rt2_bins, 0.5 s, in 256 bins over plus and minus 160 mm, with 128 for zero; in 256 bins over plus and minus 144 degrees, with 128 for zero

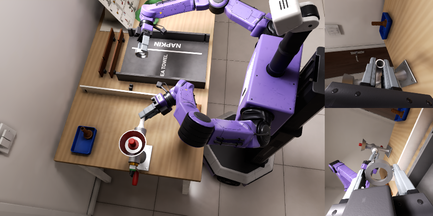R 621 -23 190, -17 97 -17, 46 -8 -89, 64. L 515 265 141, 68 68 -28, -33 -6 -94, 17. Base. Camera 237 639 1156, 19 -39 -90, -95 -32 -6

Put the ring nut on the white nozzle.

0 128 129 128 128 128 128 152 124 126 130 128 128 128 107 128 128 128
